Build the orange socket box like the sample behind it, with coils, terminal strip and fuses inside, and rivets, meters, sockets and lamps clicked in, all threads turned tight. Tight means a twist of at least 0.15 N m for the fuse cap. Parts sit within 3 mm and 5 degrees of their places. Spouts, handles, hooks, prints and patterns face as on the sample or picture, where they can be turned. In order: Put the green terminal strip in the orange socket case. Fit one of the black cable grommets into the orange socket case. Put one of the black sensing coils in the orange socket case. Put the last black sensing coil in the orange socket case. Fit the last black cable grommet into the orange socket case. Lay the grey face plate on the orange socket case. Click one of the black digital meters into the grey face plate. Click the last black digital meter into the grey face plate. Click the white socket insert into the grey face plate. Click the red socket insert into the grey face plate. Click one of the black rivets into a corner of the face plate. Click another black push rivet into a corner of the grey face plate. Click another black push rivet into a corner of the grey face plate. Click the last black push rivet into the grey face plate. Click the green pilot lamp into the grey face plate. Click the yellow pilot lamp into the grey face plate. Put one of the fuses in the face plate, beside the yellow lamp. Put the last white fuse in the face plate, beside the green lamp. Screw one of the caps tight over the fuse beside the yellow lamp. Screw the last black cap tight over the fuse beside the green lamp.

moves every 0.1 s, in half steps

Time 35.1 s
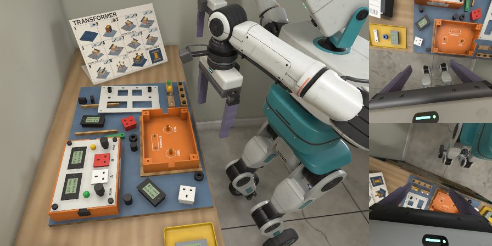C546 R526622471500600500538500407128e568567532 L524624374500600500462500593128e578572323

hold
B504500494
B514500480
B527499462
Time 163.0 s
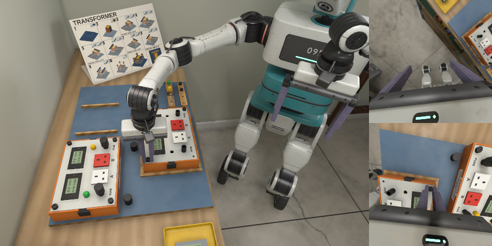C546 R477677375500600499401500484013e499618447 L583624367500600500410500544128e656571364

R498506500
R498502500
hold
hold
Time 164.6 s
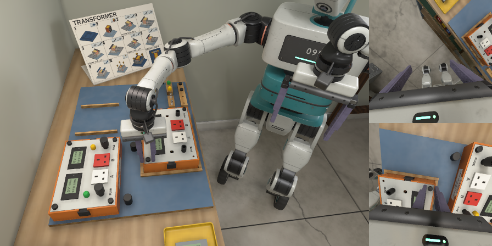C546 R476675375500600500401500484026e499617447 L582624366500600500410500544128e656572364

R511458537
R521470572
R523484592
R525496598
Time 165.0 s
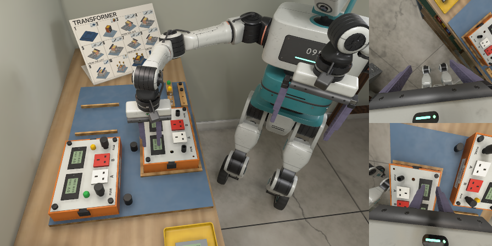C546 R480668389499600499401499484036e493617462 L582624367500600500410500544128e656572364

R527502600
R527502598
R527500598
R527500600
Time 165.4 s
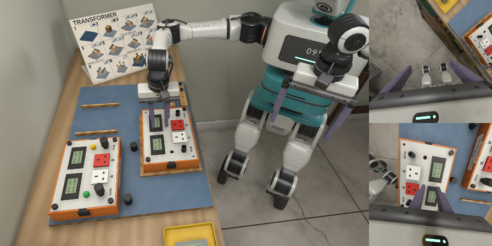C546 R485668411499600499401499484036e490616485 L582624366500600500410500544128e656572364

R527500600
R527500598
R525500598
R525502600
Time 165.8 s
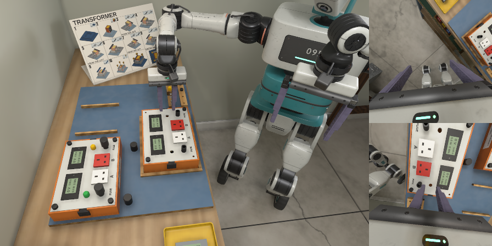C546 R491668433499600500401499484036e493611507 L582624366500600500410500544128e656572364

R527506598
R527508598
R525508598
R525506596e573458590
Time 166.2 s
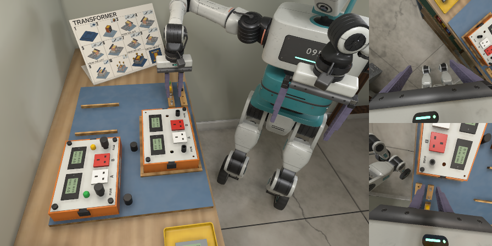C546 R496670455499600500401499484036e505600530 L582624366500600500410500544128e656572364

R525508598e582466582
R523510596e589470575
R521520588e586478563
R519532574e573480546
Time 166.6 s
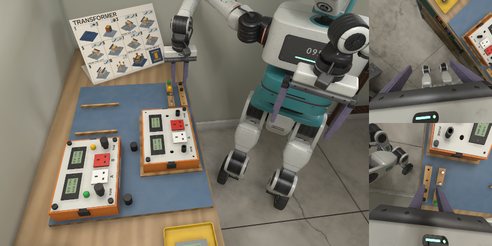C546 R501673476500600500401500484036e525594546 L583624367500600500410500544128e656571364

R513540547e541486521
R506540523e512492505
R499524508
hold
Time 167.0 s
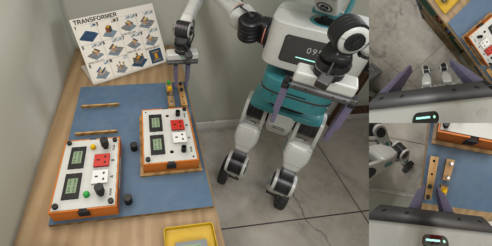C546 R503680482500600500401500484036e530591549 L582624366500600500410500544128e656571364

R500500500
hold
R500502500
R504514500
R506526498
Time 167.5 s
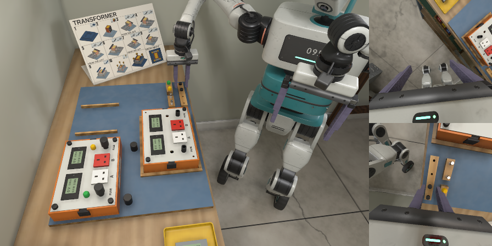C546 R503682482500600500401500484036e530591549 L583624366500600500410500544128e656571364

R502526498
R500518500
R500508500
R500502500
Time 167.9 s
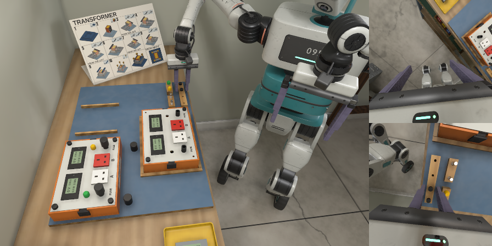C546 R504686482500600500401500484036e528592548 L582624366500600500410500544128e656571364

hold
R500500500500500500470
hold
hold
hold
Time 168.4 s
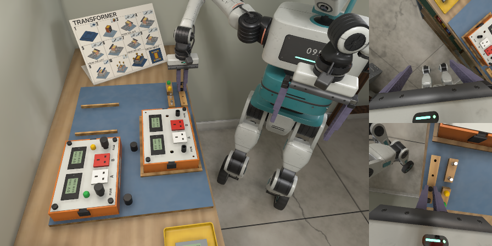C546 R504686482500600500401500484014e528591548 L582624366500600500410500544128e656571364

hold
hold
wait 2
R500472500e512502507
R498442498e519502511
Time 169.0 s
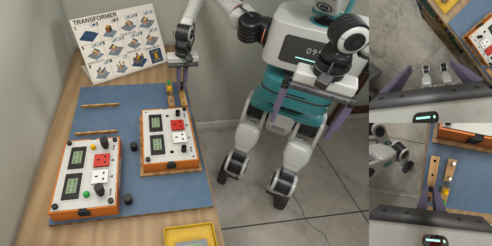C546 R504682482500600500401500484013e529592549 L582624366500600500410500544128e656571364

R487428483e498504500
R475430464
R456452441
R445474426
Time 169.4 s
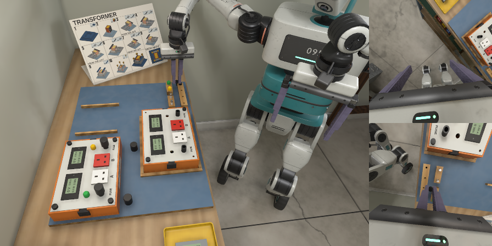C546 R496669472500600500401500484013e523593545 L583624367500600500410500544128e656571364

R442484419
R440486419
R440486419
R440484419
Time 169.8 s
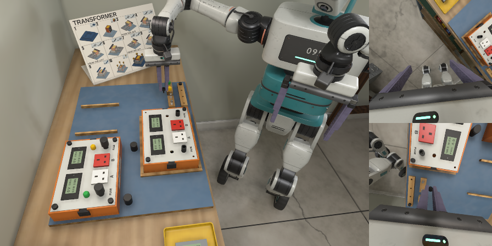C546 R483665454501600500401501484013e505600529 L582624366500600500410500544128e656571364

R440484421
R442488423
R445508428
R452528438
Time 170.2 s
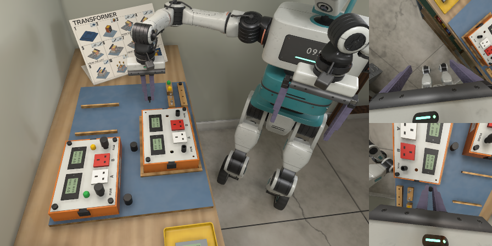C546 R471665438501600501401501484013e494610510 L582624366500600500410500544128e656571364

R469538460
R485540481
R494526494
hold
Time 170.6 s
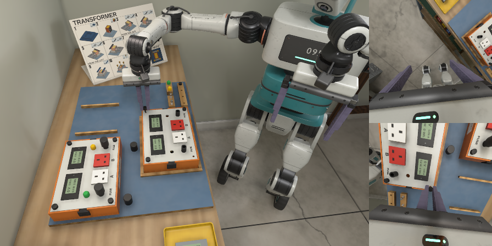C546 R468672433500600500401500484013e492613504 L582624366500600500410500544128e656571364

R500500502
hold
hold
hold
R500504500
